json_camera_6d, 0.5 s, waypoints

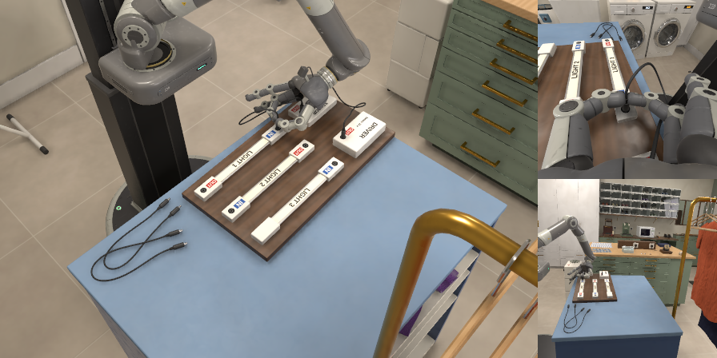R 15 -157 1498, -76 65 0, -53 -63 56, 0, tips 0 -14 156, 30 101 174, 0 9 158, -30 99 175. Base. Camera 1988, -3 -63 -77
{"arm": {"position": [0.015, -0.157, 1.498], "rotation": [-0.364, -0.431, -0.826, -0.533, -0.630, 0.564], "gripper": 0.000, "thumb": [0.000, -0.014, 0.156], "index": [0.030, 0.101, 0.174], "middle": [0.000, 0.009, 0.158], "ring": [-0.030, 0.099, 0.175]}, "base": [0.000, 0.000, 0.000]}

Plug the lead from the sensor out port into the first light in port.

{"arm": {"position": [0.015, -0.150, 1.505], "rotation": [-0.357, -0.433, -0.828, -0.533, -0.633, 0.561], "gripper": 0.000, "thumb": [0.000, 0.004, 0.144], "index": [0.030, 0.099, 0.175], "middle": [0.000, -0.020, 0.137], "ring": [-0.030, 0.094, 0.177]}, "base": [0.000, 0.000, 0.000]}
